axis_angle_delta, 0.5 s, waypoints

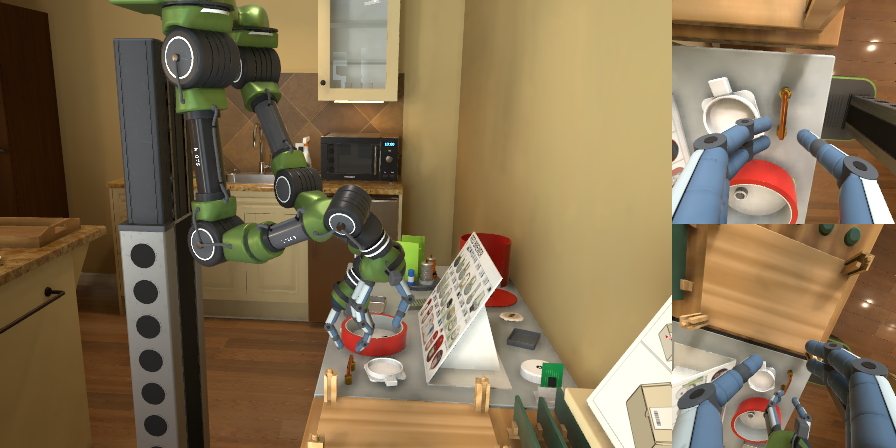R 464 -360 222, 0 0 -100, -92 -40 0, 46, tips 0 -32 145, 12 31 147, -12 32 147. L 391 -168 83, 0 0 -100, -100 3 0, 27, tips 0 23 146, 12 -21 147, -12 -22 147. Base. Camera 474 -1383 656, -9 97 -23, 100 10 1

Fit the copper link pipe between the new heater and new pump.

right position: 0.0 0.0 0.0; gripper: 4.7; thumb: 0.0 0.0 0.0; index: 0.0 0.1 0.0; middle: 0.0 0.0 0.0
left position: 0.2 -0.2 -3.9; rotation: -0.74 -0.51 -0.43 0.4; gripper: 2.7; thumb: 0.0 0.0 0.0; index: 0.0 0.0 0.0; middle: 0.0 0.0 0.0
